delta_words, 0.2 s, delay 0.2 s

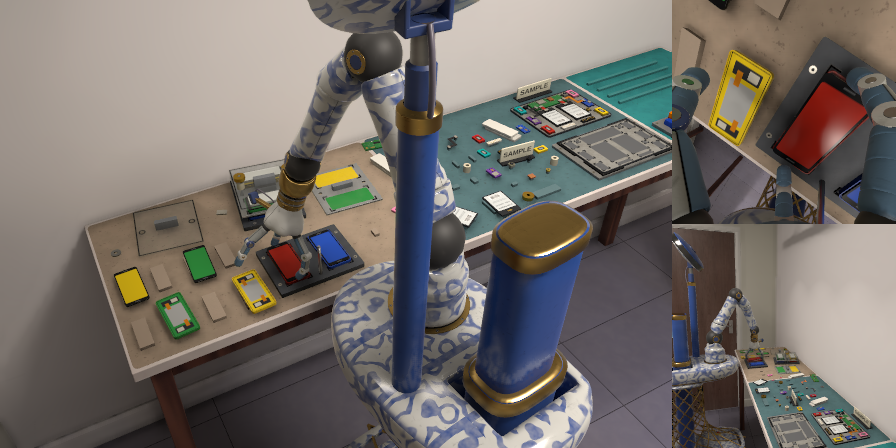R -180 1000 1075, -33 94 -13, 84 35 42, 135, tips 0 -80 146, 64 33 148, -64 37 139. Base. Camera 1046, -2 64 77, 100 4 0

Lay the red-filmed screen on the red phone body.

R right 1 up 9 near 1 tipaway 0 open 5t500500500i498514494m501500501 B500500500
